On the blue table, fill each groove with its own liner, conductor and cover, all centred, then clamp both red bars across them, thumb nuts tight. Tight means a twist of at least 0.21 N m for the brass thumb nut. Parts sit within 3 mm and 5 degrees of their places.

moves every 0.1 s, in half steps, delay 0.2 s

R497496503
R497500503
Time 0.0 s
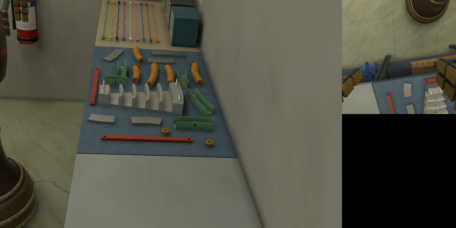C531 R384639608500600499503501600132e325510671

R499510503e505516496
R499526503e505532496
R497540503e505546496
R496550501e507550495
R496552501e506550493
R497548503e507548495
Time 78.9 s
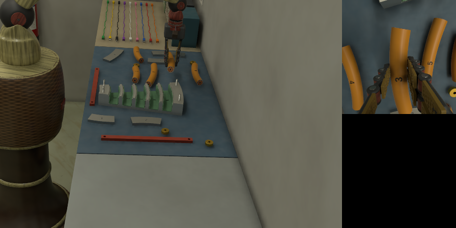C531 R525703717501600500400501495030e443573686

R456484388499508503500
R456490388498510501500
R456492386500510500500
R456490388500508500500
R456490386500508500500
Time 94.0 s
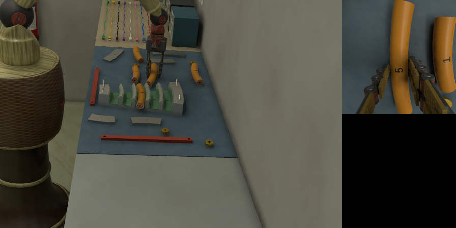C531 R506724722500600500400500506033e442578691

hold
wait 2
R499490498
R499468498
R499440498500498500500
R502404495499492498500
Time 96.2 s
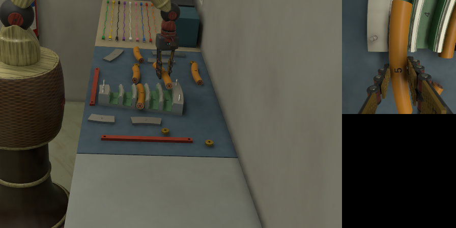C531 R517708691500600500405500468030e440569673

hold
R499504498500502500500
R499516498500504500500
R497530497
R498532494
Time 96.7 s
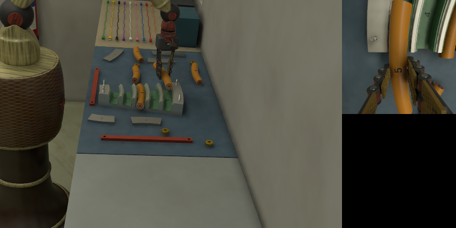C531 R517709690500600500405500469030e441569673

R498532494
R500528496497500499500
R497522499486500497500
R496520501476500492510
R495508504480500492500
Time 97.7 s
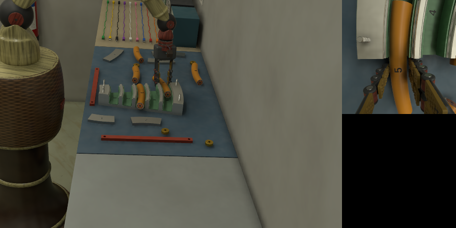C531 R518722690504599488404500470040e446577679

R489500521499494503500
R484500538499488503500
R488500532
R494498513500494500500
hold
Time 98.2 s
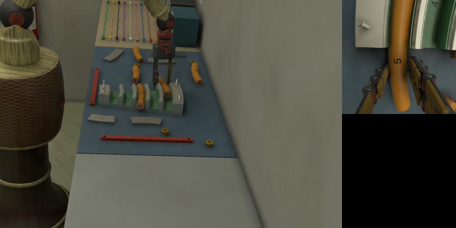C531 R516722696503599488406498465040e445577681

R498496494502500499480
hold
R497496499
hold
hold
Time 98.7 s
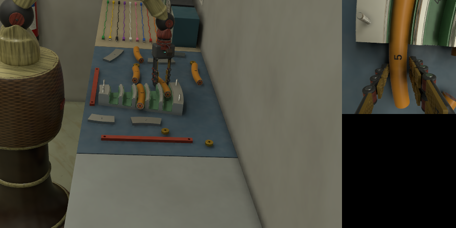C531 R516722696503599488406499465040e445577682

hold
hold
hold
R497494497
R499484496
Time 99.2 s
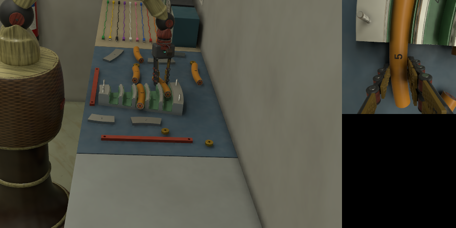C531 R516722696503599488406499465032e445577682

R500476494501500497500
R502474489
R504480483499504498500
R506488481
R508490480497504499500
R506484481497504499500
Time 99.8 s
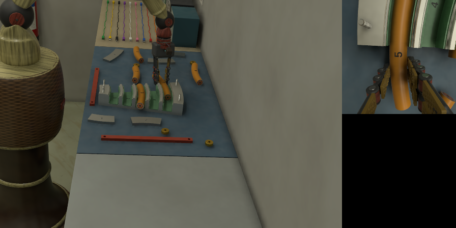C531 R516720694504599489406500465032e444575680

R506484481500504500500
R504492488511502502500
R502508493524500506510
R503508497521500505508
hold
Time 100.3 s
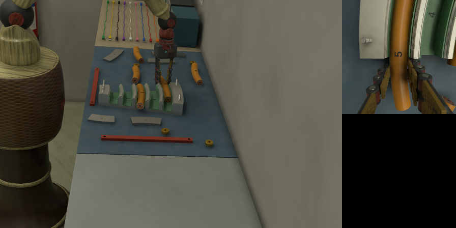C531 R518720690502600493405500469032e446576676

hold
hold
hold
hold
hold
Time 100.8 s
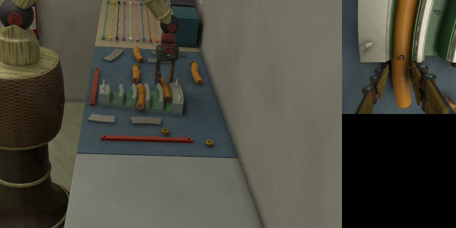C531 R519721690500600500405500469040e447576674

hold
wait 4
R496496500
hold
hold
hold
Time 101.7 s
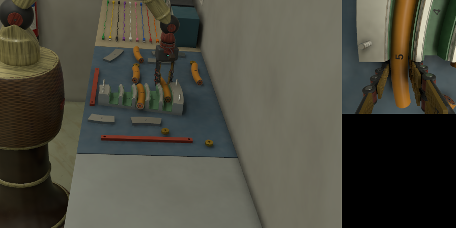C531 R518721690500600500405500469040e447576674

R484488527500492500500
R472478555500484500500
R464480575500480500500
R463490578500482500500
R462498576501488502500
R466498570
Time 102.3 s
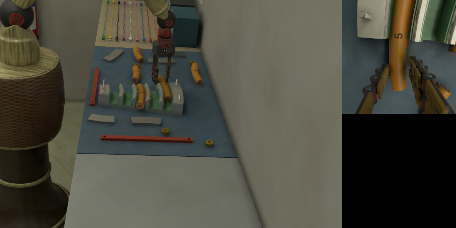C531 R514718699500600500408500461040e443574679

R491496544
R516496513502500499500
R524496491
R516496481502502499500
R508496480
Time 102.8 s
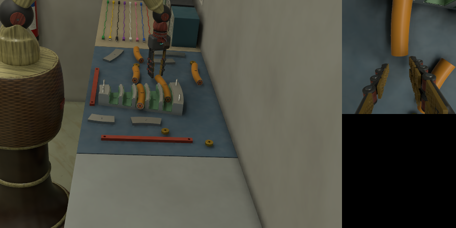C531 R510718714500600499410499456040e442574686

R505496479500504500500
R507496478500504500500
R509496478500504500500
R509496478500504500500
R507496478499504498500
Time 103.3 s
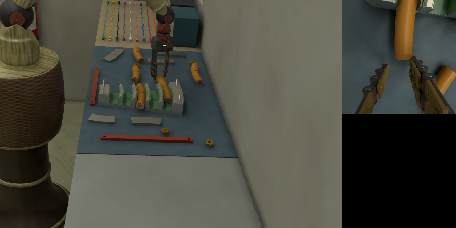C531 R513718709500600500409500459040e443575683

R508496480499504498500
R508496480500504500500
R507496478500504500500
R507496478500504500500
R507496478499504498500
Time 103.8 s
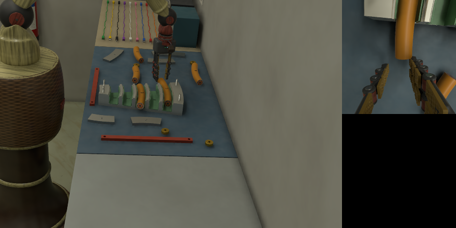C531 R515718705500600500408500462040e444575681

R508496480499504498500
R507496478500504500500
R507496478500504500500
R507496478500504500500
R507496478499504498500
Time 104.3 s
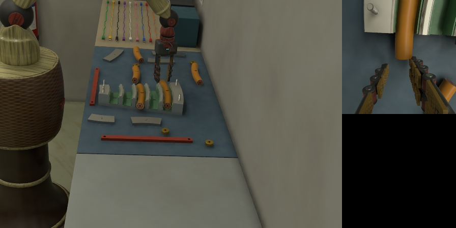C531 R517718700500600500406500466040e445576679

R507496478499504498500
R505496479500504500500
R504496482500504500500
R503496486
R499496498
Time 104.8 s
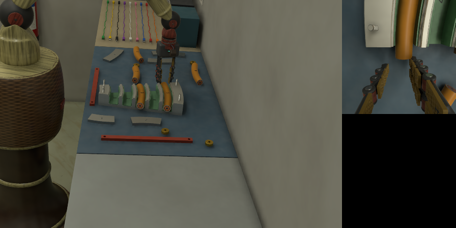C531 R519718695500600500405500469040e446576676

R496492506
R494468507
R492442501
R484430497
R476442494500498500500
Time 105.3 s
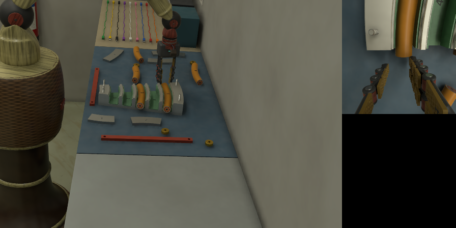C531 R519717695500600500404500470040e445575676

R481466494
R492486496
R497498499501500502500
hold
hold
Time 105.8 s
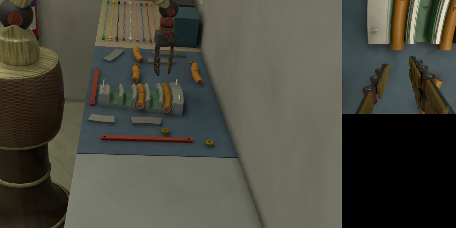C531 R516705694501600500405500469040e439567675

R485472506500502500507
R468454516500508500500
R439456538500516500500
R413478554500524500500
R400496565500528500500
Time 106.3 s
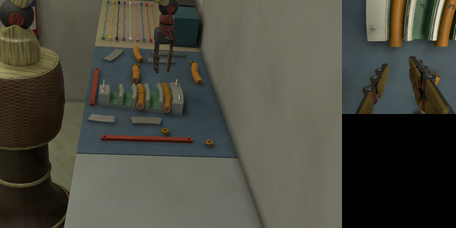C531 R514702696500600500404500471040e436565675

R402508564500530500500
R418532554501524502500
R434552542501518502500
R460560524501510502500
R480552510
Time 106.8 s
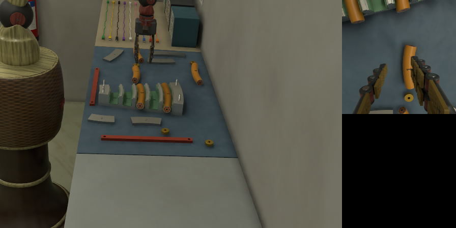C531 R492702711501600499400501494047e423559681

R494528500
R497508499
hold
hold
R497514499
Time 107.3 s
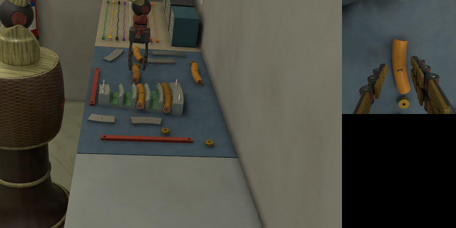C531 R487713714500600500400500498047e426563685

R497534499
R497546499
R500542500
R497532499
R497524497
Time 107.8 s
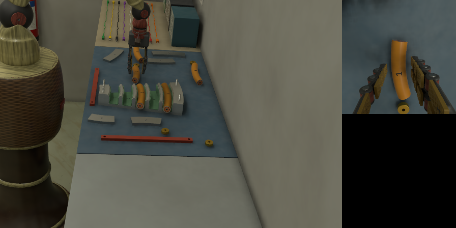C531 R487720715500600500400500498047e430568687

R497510497
hold
hold
R497496499500500500474
hold
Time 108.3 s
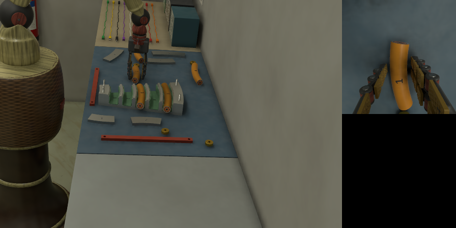C531 R486724715500600500400500498047e432570688

R499496498
R499496498
hold
hold
hold
hold
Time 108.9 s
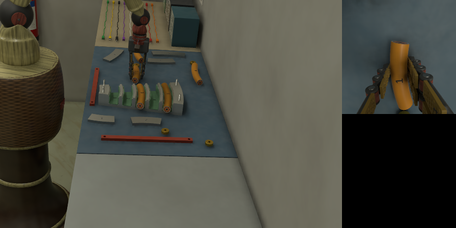C531 R486724715500600500400500498032e432570688

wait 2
R497492499
R497466499
R499432498
R498396490502502499500
R491382476502506499500
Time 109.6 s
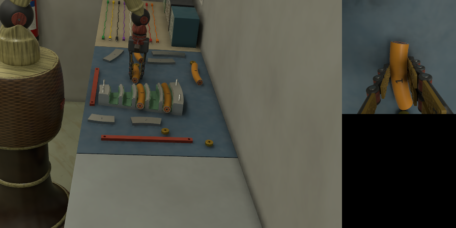C531 R486723715499600499400499498032e431569688

R487392447502508499500
R481416420500508500500
R474448396501508502500
R473470388500508500500
R469486383498508501500
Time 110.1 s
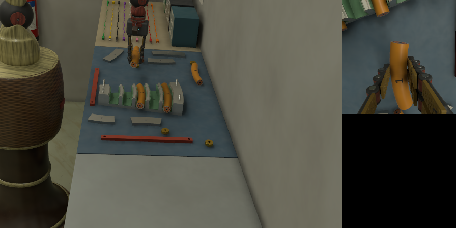C531 R484700705501600500400501502032e417555677

R469490383498510501500
R467492384498510501500
R467494384498510501500
R469494381498508501500
R471494381500508500500
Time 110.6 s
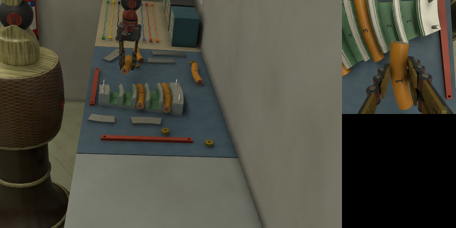C531 R477697677500600501401500510032e408549664

R469494381500508500500
R468500386497508499500
R473516403497506499500
R480532424
R488542457
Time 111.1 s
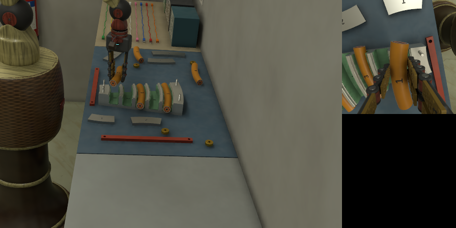C531 R468698645501600501402500518032e403548652

R496538482
R497522499
Re525500497
hold
R497494499
